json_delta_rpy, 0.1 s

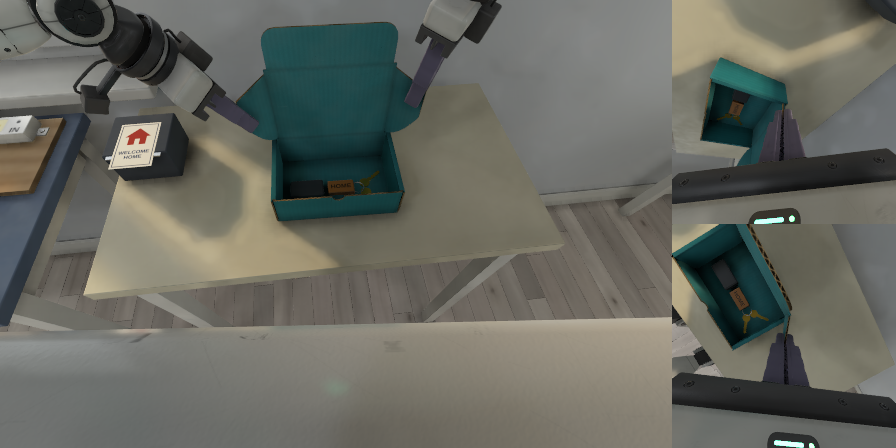R 571 -143 171, 10 15 -98, 84 -55 0, 2. L 548 141 142, 33 -38 -86, 76 65 0, 2. Base. Head -1 60. Camera 136 -1 507, 50 -1 -87, -2 -100 0

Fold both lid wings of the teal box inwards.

{"right": {"position": {"x": -2.7, "y": 1.6, "z": -0.1}, "rotation": {"roll": 0.0, "pitch": -0.1, "yaw": -4.1}, "grip": 0.00}, "left": {"position": {"x": -2.9, "y": -3.4, "z": 0.0}, "rotation": {"roll": 0.0, "pitch": -0.1, "yaw": 4.2}, "grip": 0.00}}
